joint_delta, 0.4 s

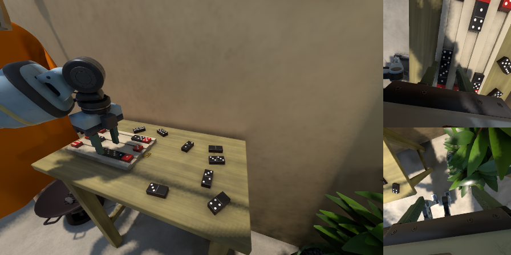R joints 161 43 -73 106 -61 115 -108, 483 -209 175, 0 0 -100, 0 -100 0, 110. L joints 147 70 -79 111 97 -113 -47, 509 399 51, -1 11 -99, 100 3 -1, 44. Torso joints 77. Base. Camera 312 35 298, 80 33 -50, 38 -92 0

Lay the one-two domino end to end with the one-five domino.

L504373486432509528382500 B500500500
